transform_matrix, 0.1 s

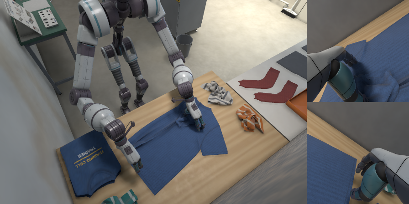R 820 -402 895, 8 -1 -100, 100 -3 8, 52, tips 21 22 153, 30 94 155, 6 95 154. L 788 69 826, 8 0 -100, -100 -5 -8, 118, tips 22 9 152, 30 -129 154, 6 -131 154. Base. Camera 1143 -495 1971, -46 32 -83, 57 82 0
right matrix: 0.035 0.996 0.084 0.820 0.999 -0.035 -0.005 -0.402 -0.002 0.084 -0.996 0.895; gripper: 0.052; thumb: 0.021 0.022 0.153; index: 0.030 0.094 0.155; middle: 0.006 0.095 0.154
left matrix: 0.049 -0.996 0.077 0.788 -0.999 -0.049 0.003 0.069 0.001 -0.077 -0.997 0.826; gripper: 0.118; thumb: 0.022 0.009 0.152; index: 0.030 -0.129 0.154; middle: 0.006 -0.131 0.154
base: 0.000 0.000 0.000

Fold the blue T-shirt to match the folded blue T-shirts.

right thumb: 0.022 0.022 0.153
left matrix: 0.049 -0.996 0.078 0.792 -0.999 -0.049 0.003 0.069 0.001 -0.078 -0.997 0.826; thumb: 0.022 0.009 0.153; index: 0.030 -0.130 0.154; middle: 0.006 -0.130 0.155
